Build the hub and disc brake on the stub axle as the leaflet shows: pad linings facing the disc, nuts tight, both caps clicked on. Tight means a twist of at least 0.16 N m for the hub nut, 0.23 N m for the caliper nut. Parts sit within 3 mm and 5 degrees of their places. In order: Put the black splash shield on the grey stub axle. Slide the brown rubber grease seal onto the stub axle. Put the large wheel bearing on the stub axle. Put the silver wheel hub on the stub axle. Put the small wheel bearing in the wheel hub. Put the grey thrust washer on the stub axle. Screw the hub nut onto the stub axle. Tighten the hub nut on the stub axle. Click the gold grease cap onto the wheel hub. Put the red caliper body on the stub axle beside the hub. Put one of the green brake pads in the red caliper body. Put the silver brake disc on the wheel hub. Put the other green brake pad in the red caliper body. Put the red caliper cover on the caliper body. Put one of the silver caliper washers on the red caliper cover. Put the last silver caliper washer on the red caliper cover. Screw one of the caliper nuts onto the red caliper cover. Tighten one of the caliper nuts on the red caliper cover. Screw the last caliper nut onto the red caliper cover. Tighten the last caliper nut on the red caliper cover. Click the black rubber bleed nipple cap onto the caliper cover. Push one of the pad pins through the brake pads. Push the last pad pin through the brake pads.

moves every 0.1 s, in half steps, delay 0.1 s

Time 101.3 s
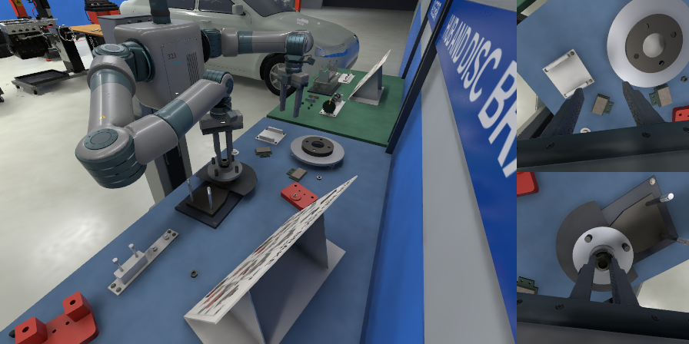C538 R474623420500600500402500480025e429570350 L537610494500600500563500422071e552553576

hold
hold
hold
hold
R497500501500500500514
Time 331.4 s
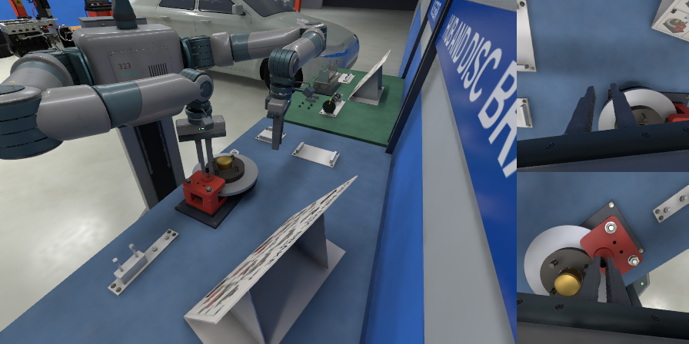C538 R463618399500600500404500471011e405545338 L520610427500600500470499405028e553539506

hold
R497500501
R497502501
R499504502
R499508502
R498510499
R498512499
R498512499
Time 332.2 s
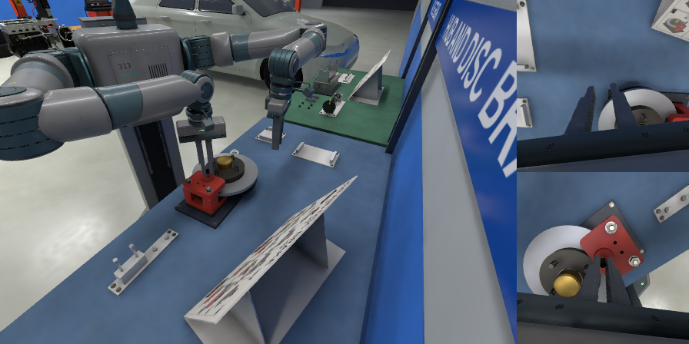C538 R464619399500600500404500471011e405546338 L520611427500600500470499405028e553539506

R497512501
R497512501
hold
hold
R497498501
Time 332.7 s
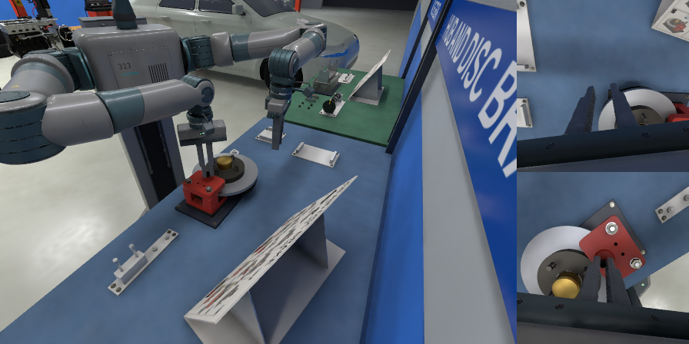C538 R464621399500600500404500471011e405547338 L520610427500600500470499405028e553539506

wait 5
R496502499
R496504499
R496506499
R496508499
R496510499
hold
hold
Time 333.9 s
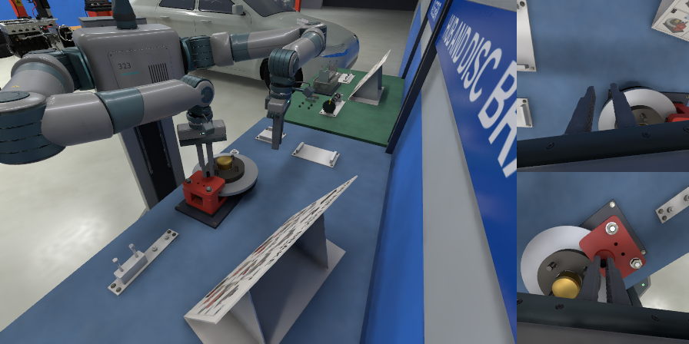C538 R464621399500600500404500471011e405548338 L520610427500600500470499405028e553539506

hold
hold
R498504499
R498498499
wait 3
R496500499
hold
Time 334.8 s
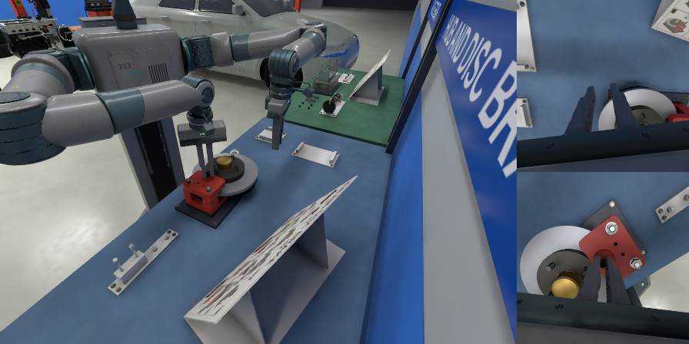C538 R464621399500600500404500471011e405548338 L520610427500600500470499405028e553539506

hold
R498500499500500500515
R498500499500500500511
R497496501
R496478501
R493456496500502500500
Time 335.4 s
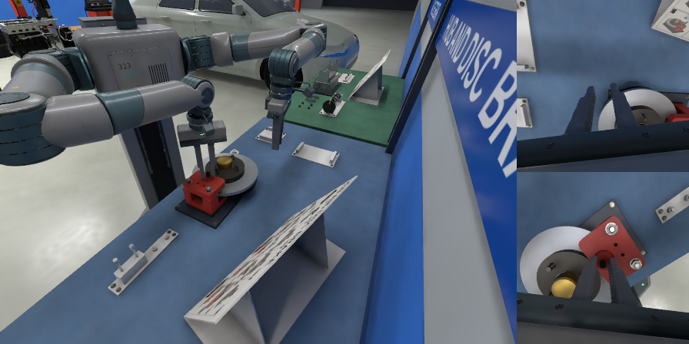C538 R464621399500600500404500471022e405547338 L520611427500600500470500405028e553539506

R479442473500508500500
R463440444500514500500
R441454413500520500500
R429472392500526500506
R420488381500530500500
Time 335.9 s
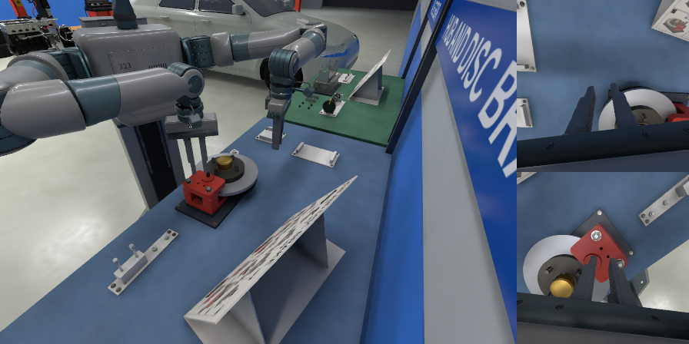C538 R456612388500600500402500480028e392542333 L520610427500600500470499405028e553539506

R419498376500532500500
R419506376500534500500e363508463
R419510376500534500500
R417514376498534499500
R417516376497534501500
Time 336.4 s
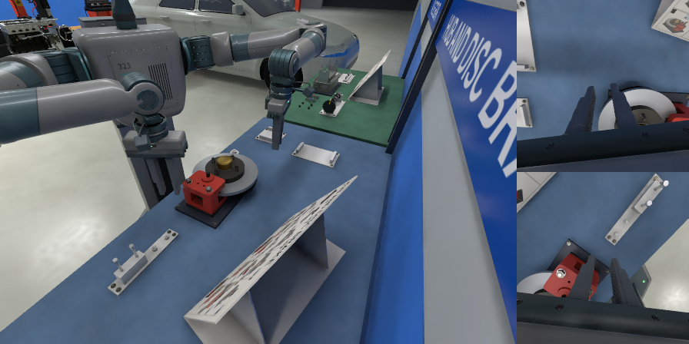C538 R441613364501600501400501503028e365544325 L520610427500600500470499405028e553539506

R421518379497530501500
R426520387499526502500
R437522401500522500500
R447526421500518500500
R463528444
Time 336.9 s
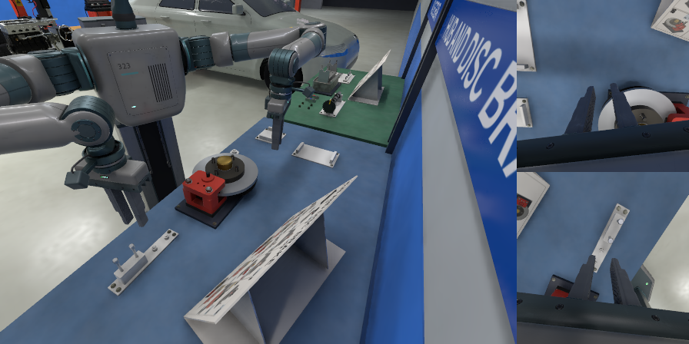C538 R427617343500600501402500521028e344548325 L520610427500600500470499405028e553539506

R477528468e479512502
R488520486
R495512496497502501500
hold
hold
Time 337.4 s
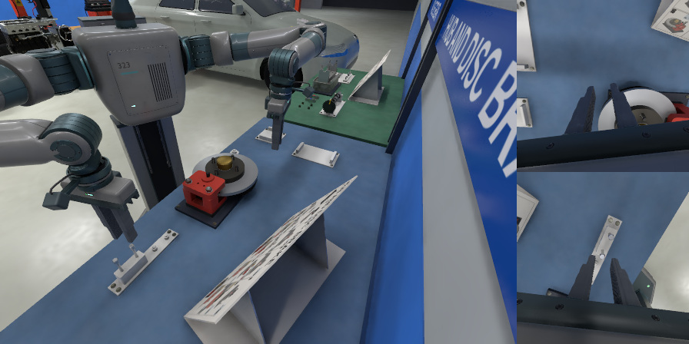C538 R424621339500600500403500523028e341549325 L520610427500600500470500405028e553538506

hold
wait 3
R501498503
hold
hold
hold
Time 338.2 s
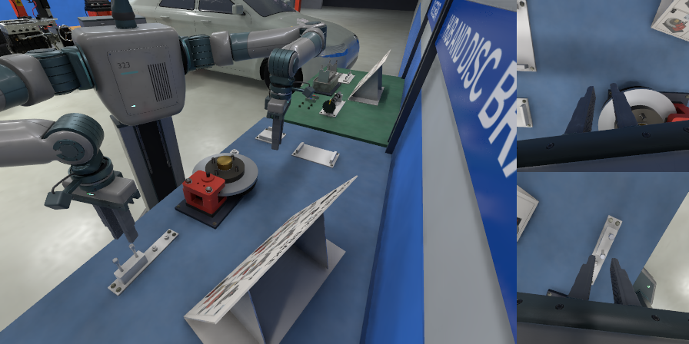C538 R425621339500600500403500524028e341549325 L520610427500600500470500405028e553538506

hold
R497514501
R497530501
R497544501
R499546502
R499540502
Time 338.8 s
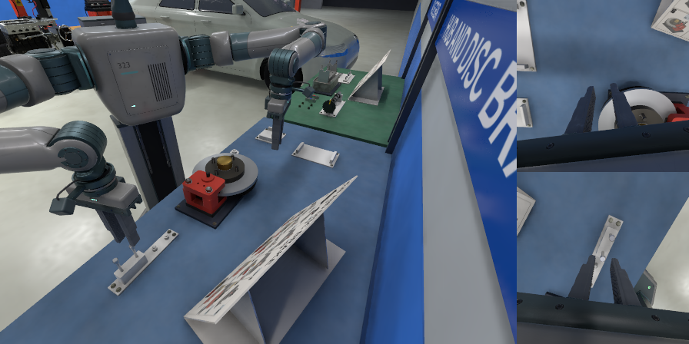C538 R425627339500600500403500524028e341552325 L520610427500600500470500405028e553538506

R499530502
R499518502501500498500
hold
R497502501
hold
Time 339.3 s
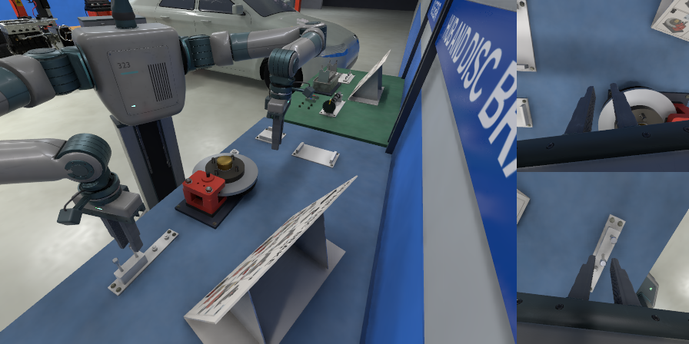C538 R425631339500600500403500524028e341555325 L520610427500600500470500405028e553538506

hold
R497498501500500500472
hold
hold
hold
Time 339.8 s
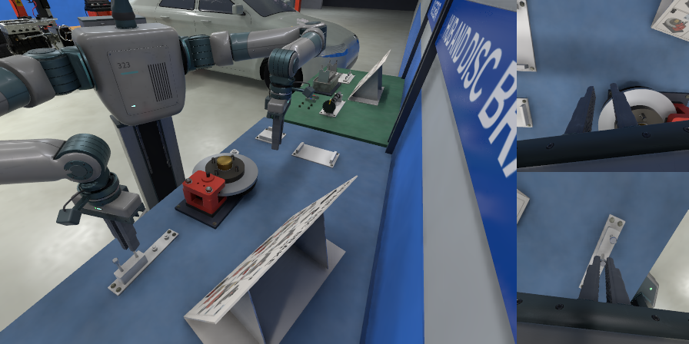C538 R425631339500600500403500524011e341555325 L520610427500600500470500405028e553538506

hold
R499498502
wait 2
R499478502
R499454502500498500500
R499422502500496500500
R499398504500490500500e499446502
R500376515500476500500e503432503
R501362532500462500500
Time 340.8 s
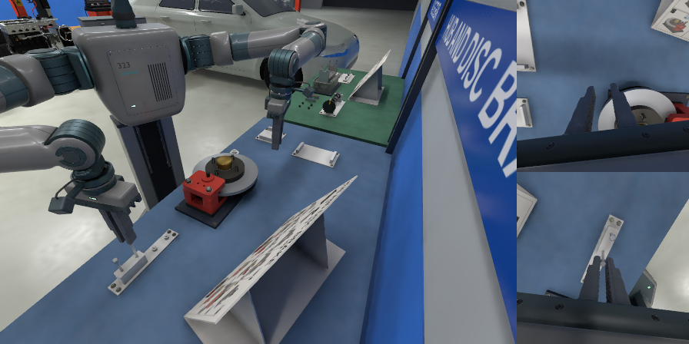C538 R425619339501600500402501521011e340547325 L520611427500600500470500405028e553539506

R502362561499446502500
R505376590499438502500
R509402618501430503500
R516426637502426501500
R530446646502424501500
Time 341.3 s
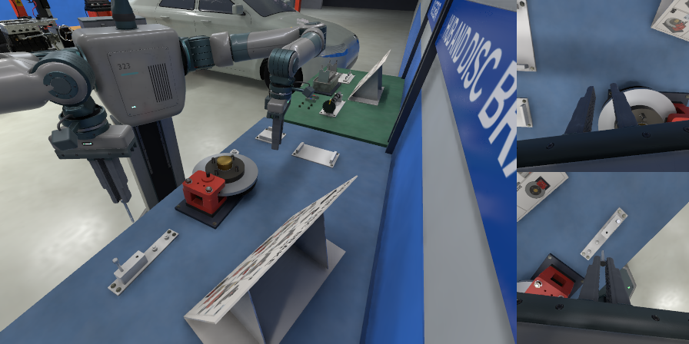C538 R426595353500600499401500483011e347535326 L520610427500600500470500405028e553539506

R548456647502422501500
R572458638502422501500e645462520
R592462627502424501500e658464531
R610474612502428501500
R616492599503434499500
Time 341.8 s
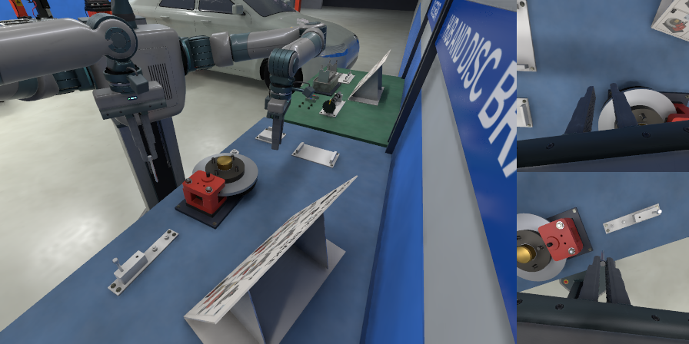C538 R439587379500600500423500436011e375527330 L520610427500600500470500405028e553539506

R601524580501442498500
R576556557501452498500
R544576535501466498500
R520580517501478498500
R506568506
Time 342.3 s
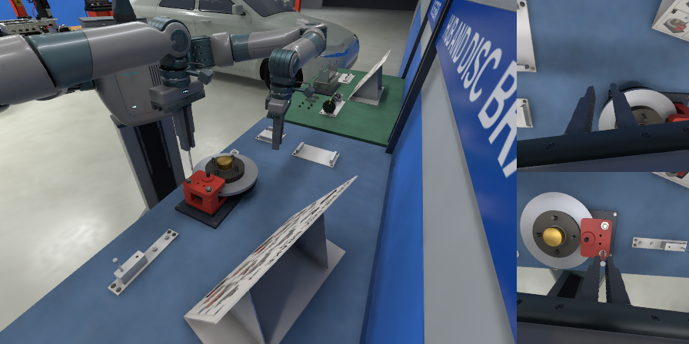C538 R456594392499600500449500414011e394534335 L520611427500600500470500405028e553539506

R499552502
R497530501
hold
R497504501
hold
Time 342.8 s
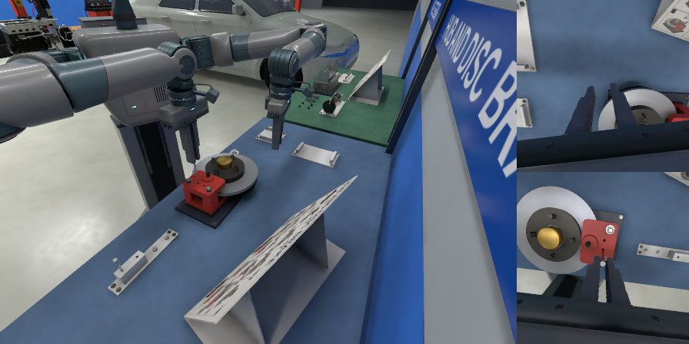C538 R456602393500600500452500412011e395538334 L520610427500600500470499405028e553539506

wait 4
R496498499
hold
hold
hold
R496502501
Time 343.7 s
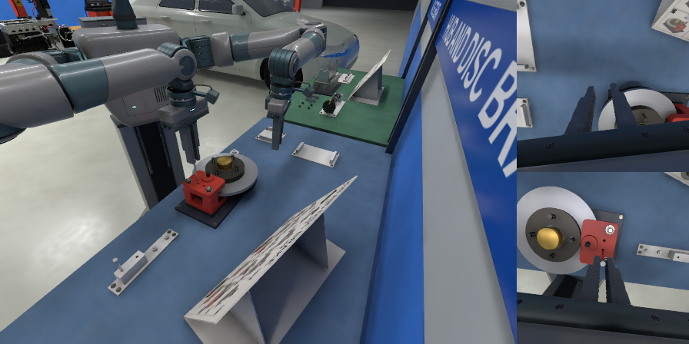C538 R456603393500600500452500412011e395538334 L520610427500600500470499405028e553539506

R497504501
R498508499
R498510499
R498512499
R496512501
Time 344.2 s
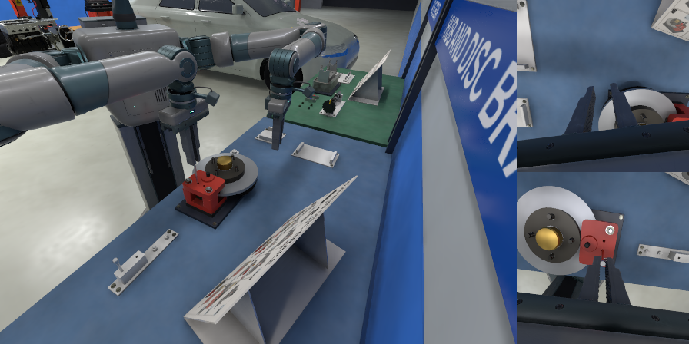C538 R456604392500600500452500412011e395540334 L520610427500600500470499405028e553539506

R496512501
R496512501
R497512501
R497510501
hold
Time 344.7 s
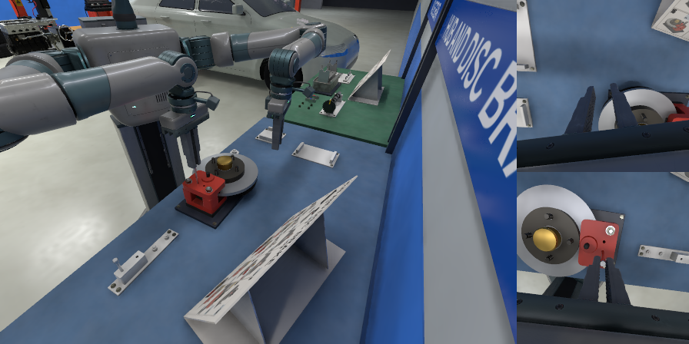C538 R456607393500600500452500412011e395541334 L520610427500600500470499405028e553539506

hold
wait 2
R496512499
R496528499
R496546501
R496556501
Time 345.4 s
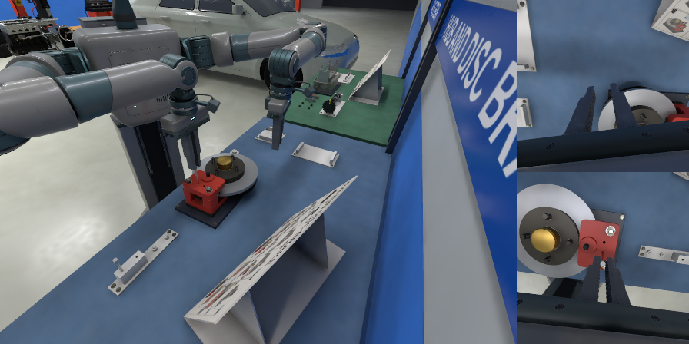C538 R456610392500600500452500412011e395544334 L520610427500600500470499405028e553539506

R497560501
R497560501
R497550501
R497538501
R496522501
